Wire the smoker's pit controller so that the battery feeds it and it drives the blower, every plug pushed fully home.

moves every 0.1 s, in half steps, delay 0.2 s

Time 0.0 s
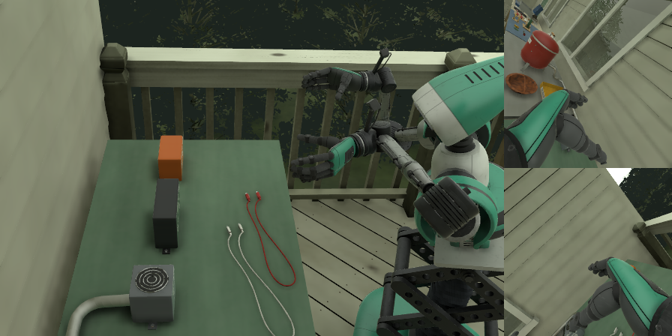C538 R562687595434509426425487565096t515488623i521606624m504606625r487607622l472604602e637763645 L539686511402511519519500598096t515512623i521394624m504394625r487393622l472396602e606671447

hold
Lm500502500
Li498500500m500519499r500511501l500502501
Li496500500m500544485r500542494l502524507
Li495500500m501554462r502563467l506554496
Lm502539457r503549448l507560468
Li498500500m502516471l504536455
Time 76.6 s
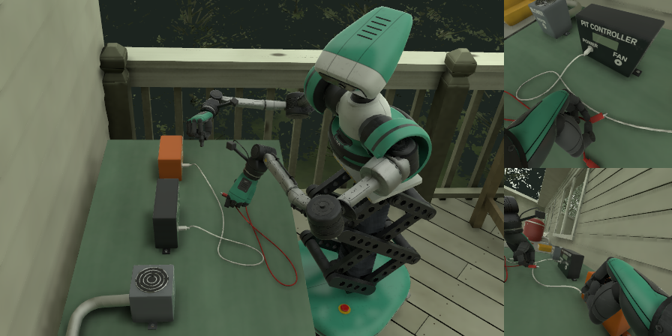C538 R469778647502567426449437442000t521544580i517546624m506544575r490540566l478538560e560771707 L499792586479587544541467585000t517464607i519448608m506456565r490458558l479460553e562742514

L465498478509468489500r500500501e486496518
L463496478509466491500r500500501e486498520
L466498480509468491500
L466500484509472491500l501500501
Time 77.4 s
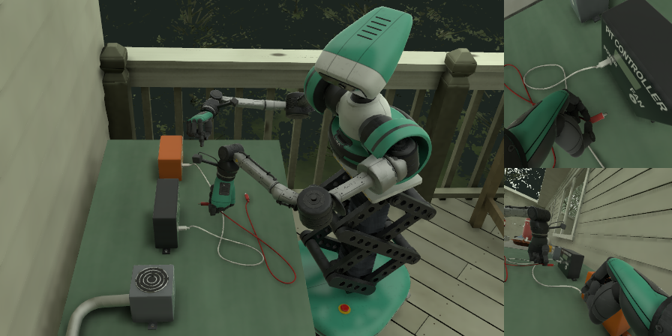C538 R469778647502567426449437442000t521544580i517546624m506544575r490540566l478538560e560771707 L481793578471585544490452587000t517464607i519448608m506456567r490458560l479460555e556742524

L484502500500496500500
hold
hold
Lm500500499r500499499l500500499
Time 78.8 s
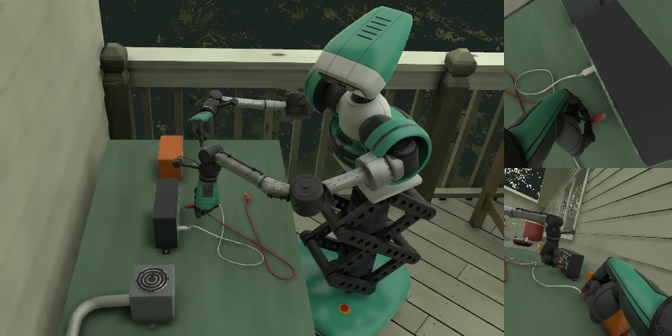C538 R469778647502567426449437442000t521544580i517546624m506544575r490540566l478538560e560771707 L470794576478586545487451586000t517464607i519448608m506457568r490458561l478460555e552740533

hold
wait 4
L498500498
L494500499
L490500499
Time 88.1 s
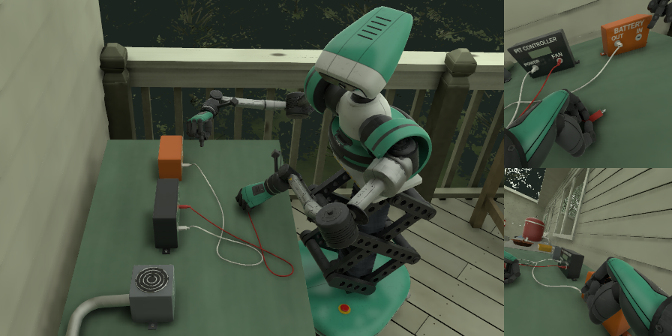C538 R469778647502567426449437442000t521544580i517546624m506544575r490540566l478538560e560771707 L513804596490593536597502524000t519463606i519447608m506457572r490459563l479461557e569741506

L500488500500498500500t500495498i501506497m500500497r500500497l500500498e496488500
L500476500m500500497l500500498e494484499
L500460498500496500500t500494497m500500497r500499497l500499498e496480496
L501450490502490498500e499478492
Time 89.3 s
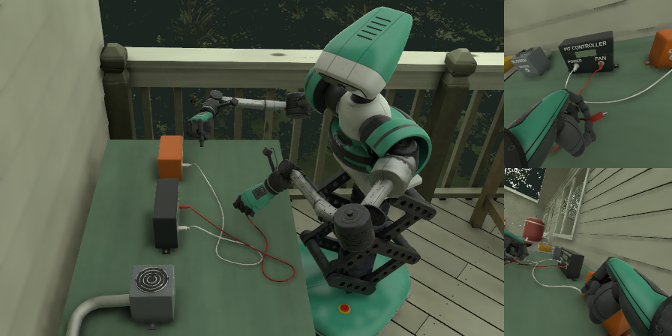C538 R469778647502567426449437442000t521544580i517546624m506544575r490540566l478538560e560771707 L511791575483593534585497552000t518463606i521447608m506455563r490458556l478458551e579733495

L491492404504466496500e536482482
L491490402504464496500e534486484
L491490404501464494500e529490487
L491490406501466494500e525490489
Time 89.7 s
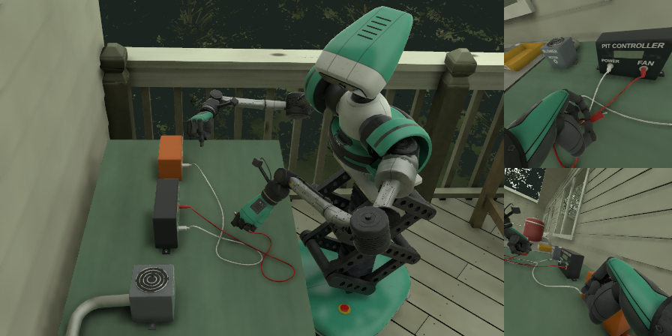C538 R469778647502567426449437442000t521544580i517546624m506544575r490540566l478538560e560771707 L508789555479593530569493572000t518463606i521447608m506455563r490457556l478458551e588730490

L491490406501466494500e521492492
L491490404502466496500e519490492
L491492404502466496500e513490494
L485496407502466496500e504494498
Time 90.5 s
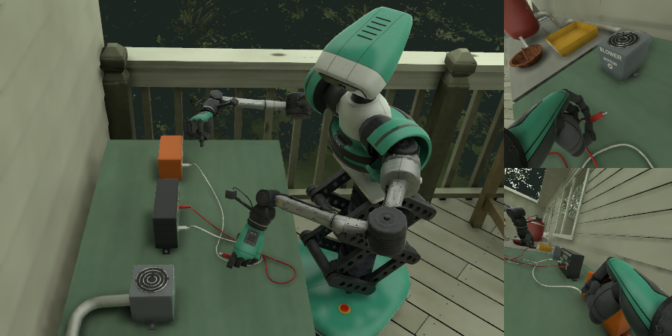C538 R469778647502567426449437442000t521544580i517546624m506544575r490540566l478538560e560771707 L502786513473594521523485596000t518463606i521447608m506455563r490457556l478458551e595726486

L454518427502468496500t500491496i499509495
L452518435502472496500t500490495i499510494e443504529
L451518455500480498500t501488494i500511493
L449512476498486500500t501487493i501513491
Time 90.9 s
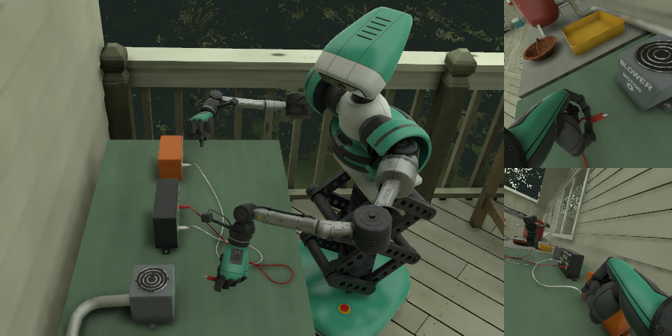C538 R469778647502567426449437442000t521544580i517546624m506544575r490540566l478538560e560771707 L493790495472595516497483599000t518463606i522448608m506455563r490457556l478458551e586729490

L459510491498492500500t501485492i502514490
L470506499500496500500
L484502502t501488493i502513491
Lt500492496i501509494m500500499
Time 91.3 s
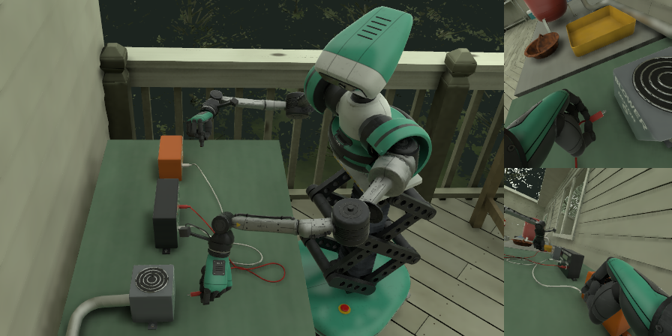C538 R469778647502567426449437442000t521544580i517546624m506544575r490540566l478538560e560771707 L481793486472595512482482597000t518463606i519448609m507455563r490457556l478458551e575730498

Lt500494497i501508495
hold
hold
Lt501493497
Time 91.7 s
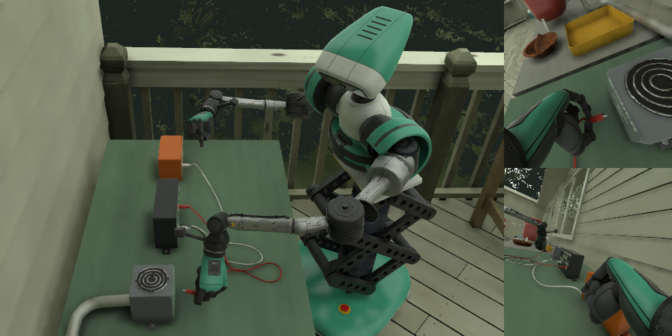C538 R469778647502567426449437442000t521544580i517546624m506544575r490540566l478538560e560771707 L479794487472595512482482597000t518463606i522448609m507455562r490457556l478458551e572730499

hold
R500496500 L500496498
Re498508504 Le499502494
R500496500e497516506 L500496500e501510488
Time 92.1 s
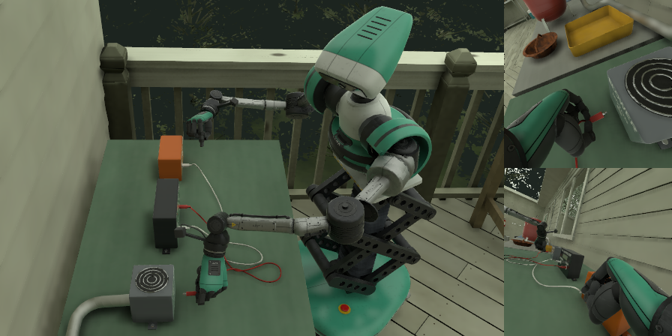C538 R469778647502567426449437442000t521544580i517546624m506544575r490540566l478538560e560771707 L479794487472595512482482597000t517463606i520448609m507455562r490457556l478458551e572730499

Re497526508 Le502522482
Re495528511 Le502524480
Re493530511 L500498500e502528480
R500498500e493530509 Le500528482
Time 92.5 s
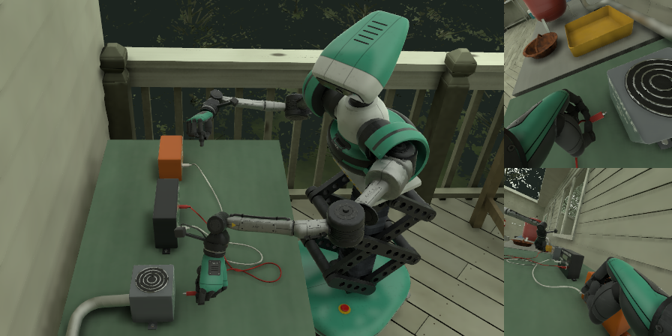C538 R469777647502567426449437442000t521544580i517546624m506544575r490540566l478538560e560774708 L479794487472595512482482597000t517463606i520448609m507455562r490457556l478458551e573733497

Re493526507 L500498500e500526486
R500500500e494520505 L500500500e499520490
Re498512502 L500500500e499510494
hold
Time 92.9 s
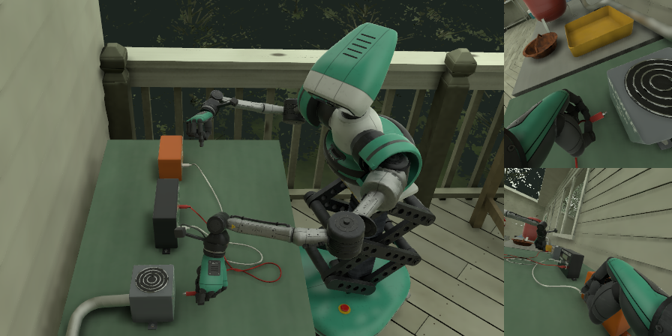C538 R469778647502568426449437441000t521544580i517546624m506544575r490540566l478538560e558780710 L479794487472595512482482597000t517463606i520448609m507455562r490457556l478458551e573739493

hold
L502500500
hold
hold
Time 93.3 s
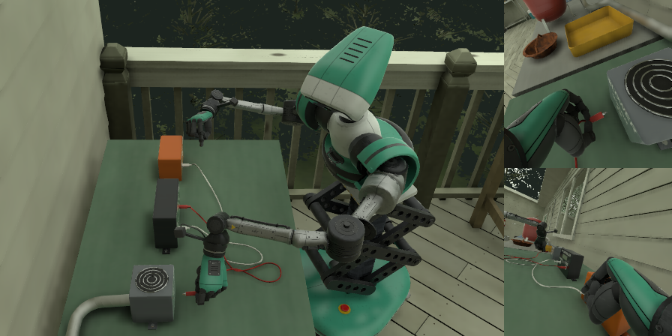C538 R469777647501567426449437442000t521544580i517546624m506544575r490540566l478538560e558782711 L479794486472595512482482597000t517463606i520448609m507455562r490457556l478458551e573740493

L496500500499504494500
L494500499499508490500
L490502499501510488500
L490502497500508486500
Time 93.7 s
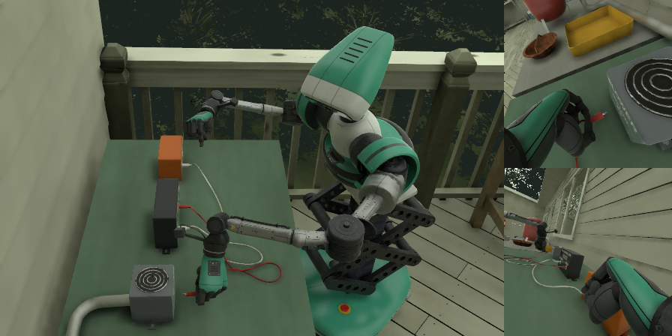C538 R469778647502567426449437441000t521544580i517546624m506544575r490540566l478538560e558782711 L479794486473596512483483597000t517463606i520448609m507455562r490457556l478458551e572740493

L492500497499508488500
L494500499499506492500
L498500498500504496500
hold
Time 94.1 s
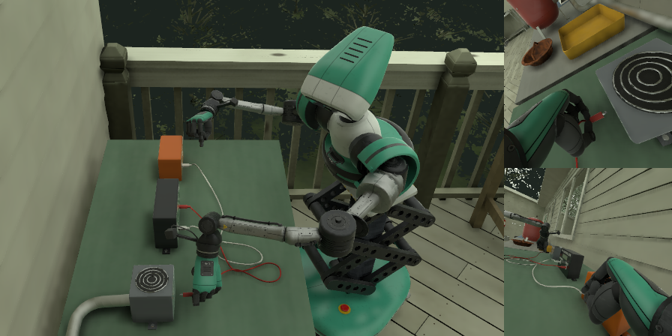C538 R469778647502567426449437441000t521544580i517546624m506544575r490540566l478538560e558782711 L477794486483598513487484598000t517463606i520448609m507455562r490457556l478458551e567739496

L500500500500500500500
hold
hold
hold
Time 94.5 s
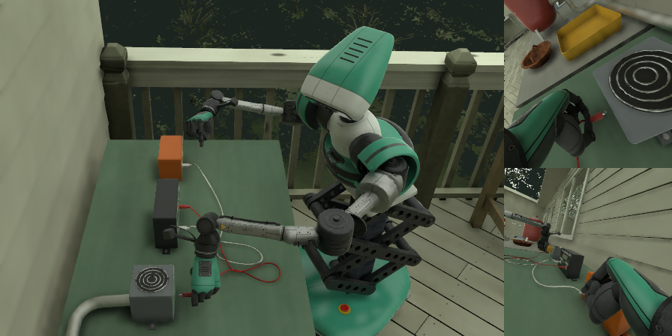C538 R469778647502567426449437441000t521544580i517546624m506544575r490540566l478538560e558782711 L477794486486598514489485598000t517463606i520448609m507455562r490457556l478458551e566739497

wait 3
L496498500
L492498499
L490500499
L490500497
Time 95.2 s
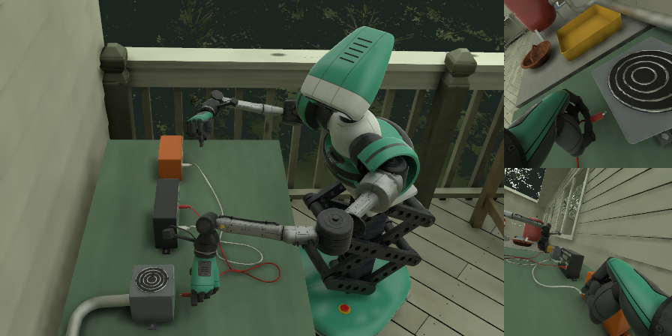C538 R469778647502567426449437442000t521544580i517546624m506544575r490540566l478538560e558782711 L476794486486598514489485598000t517463606i520448609m507455562r490457556l478458551e566739497

L488500499
L488498499
L490496501
L488496501
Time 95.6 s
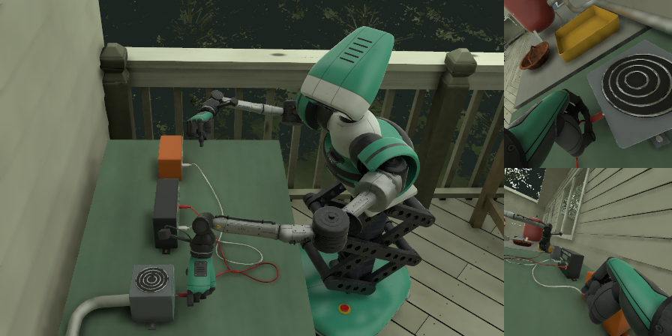C538 R469778647502567426449437441000t521544580i517546624m506544575r490540566l478538560e558782711 L474795486486598514489485598000t517463606i520448609m507455562r490457556l478458551e564739499

L486498502t501491496i501509495m500500501
L484498504t502489494i502511493
L482498504t502488493i502512492
L480496504t502487493i503513491
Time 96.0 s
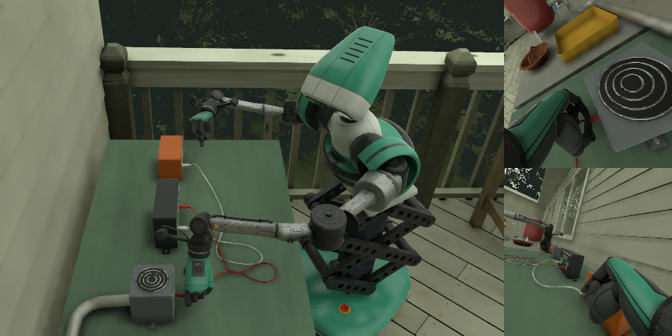C538 R469778647502567426449437441000t521544580i517546624m506544575r490540566l478538560e558782710 L472794486486598514488485598000t517463607i519448609m507455563r490457556l478458551e562739501

L478496504t503486492i503515489
L481498506
L483496506t504486492
hold
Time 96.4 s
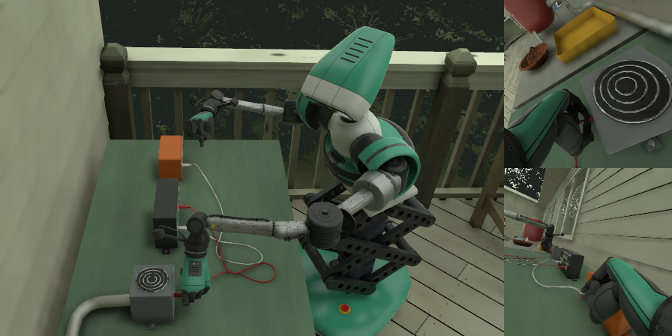C538 R469778647502567426449437441000t521544580i517546624m506544575r490540566l478538560e558782710 L470794486486598513488485598000t515462606i519447609m507455563r490457556l478458551e560739503

hold
L496502500500500500500
hold
hold
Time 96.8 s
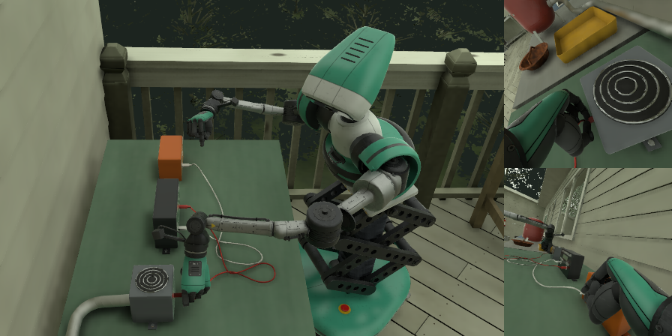C538 R469777647501567426449437441000t521544580i517546624m506544575r490540566l478538560e558782710 L470794486486598513488485598000t515462606i519447609m507455563r490457556l478458551e559740504

hold
L492500503
hold
Li503515489
L494500503t503491495i502510492m500501502r500500502l500501501
L496500502t503500499i500499496m500502507r500501504l501502505
L498500502t502508501i499490499r500502508l501503506
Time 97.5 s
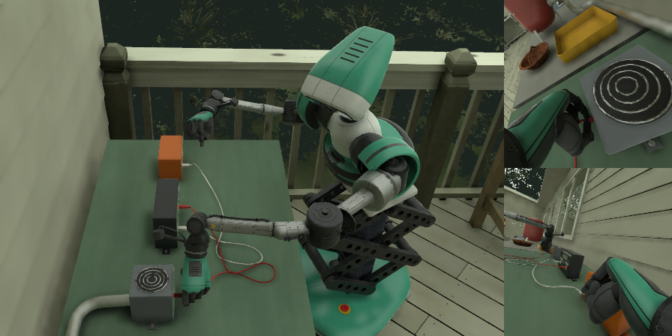C538 R469778647501567426449437442000t521544580i517546624m506544575r490540566l478538560e558782711 L470795486486598513487485598000t515462606i519447609m507455563r490457556l478458551e560740503

L500498502t502510502i499489499m500500508r500501505l500501504
Lt503510503i499490501l500500502
L502500500t501504500i500496500m500500502r500500502l500500502
L502498500t500500499i499500500m500500501
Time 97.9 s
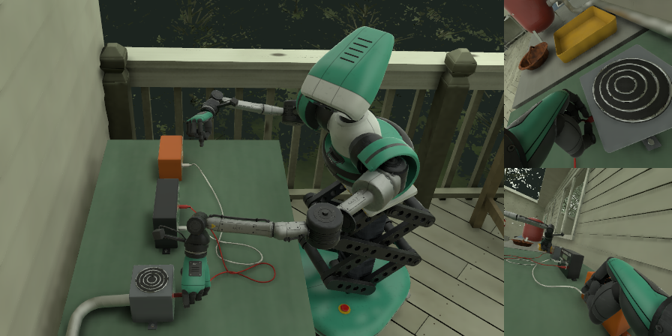C538 R469778647501567426449437442000t521544580i517546624m506544575r490540566l478538560e558782711 L470795486486598513488485598005t517468606i518438607m507457571r490459563l478461556e560740503

Li500501500r500500502l500500502
L504490500r500500502
L510482499l501500501
L516470500
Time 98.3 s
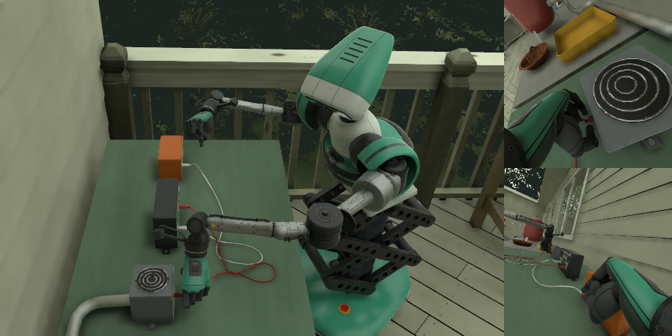C538 R469778647502567426449437442000t521544580i517546624m506544575r490540566l478538560e558782711 L470795486486598513488485598010t518471606i517435608m507457574r490459565l478461558e560740503

L522462498
L537460492500508500500
L553460484500518500500
L566458476500524498500
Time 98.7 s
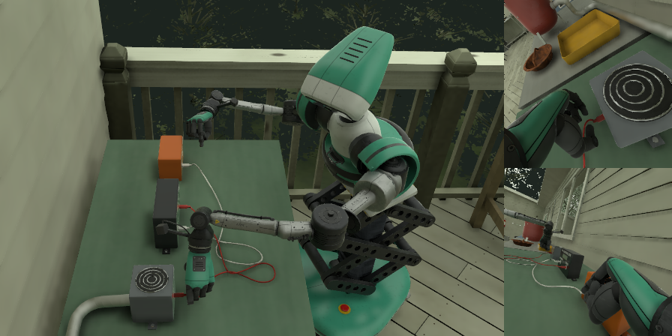C538 R469778647502567426449437442000t521544580i517546624m506544575r490540566l478538560e558782711 L473790486486598513488485598010t518471606i518435608m507457574r490459566l479461559e563738500

L572454474502526498500
L566458476502524500500e576482461
L554464482502522500500e565482473
L543472485500516498500
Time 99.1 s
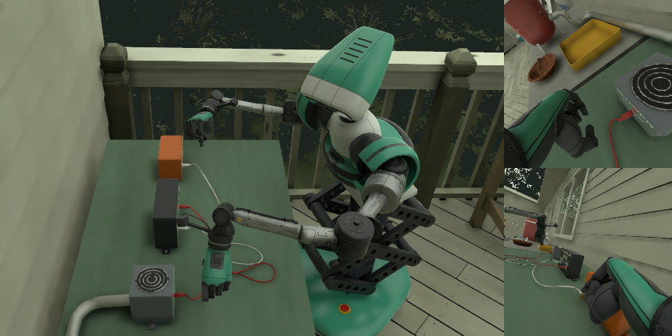C538 R469778647502567426449437442000t521544580i517546624m506544575r490540566l478538560e558782710 L487780481488598515503485599010t518471606i518435608m507457574r490459566l479461559e578735489

L531478488500512498500
L517490494
hold
L500498500
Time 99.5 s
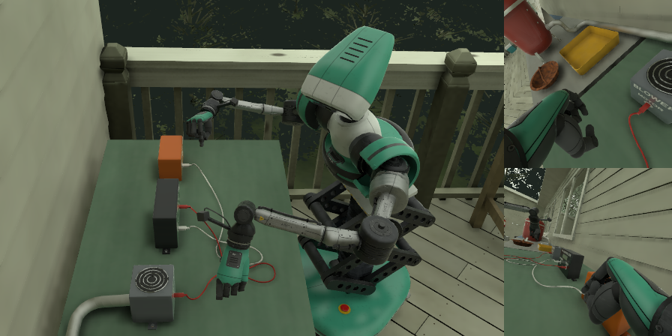C538 R469778647502567426449437442000t521544580i517546624m506544575r490540566l478538560e558782711 L496773477491598516516485598010t518471606i518435608m507457574r490459566l479461559e590732484

hold
hold
hold
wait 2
L502500500
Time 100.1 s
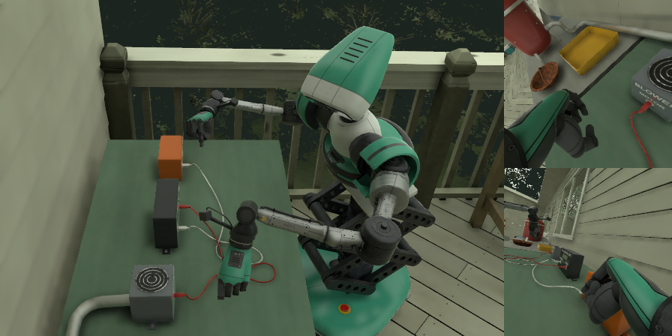C538 R469778647502567426449437442000t521544580i517546624m506544575r490540566l478538560e558782711 L497773477491598517517485597010t518471606i518435608m507457574r490459566l479461559e590732484

hold
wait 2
R518486502
R541472503
R559460503 L502498500
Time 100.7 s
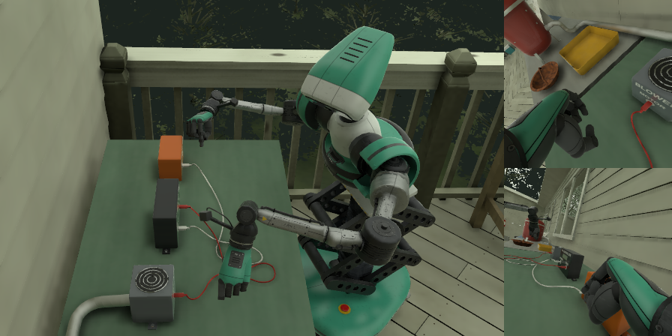C538 R469778647502567426449437442000t521544580i517546624m506544575r490540566l478538560e558782711 L497773477491598517517485597010t518471606i518435608m507457574r490459566l479461559e591732484

R567454505
R565454505
R559458505
R547468505
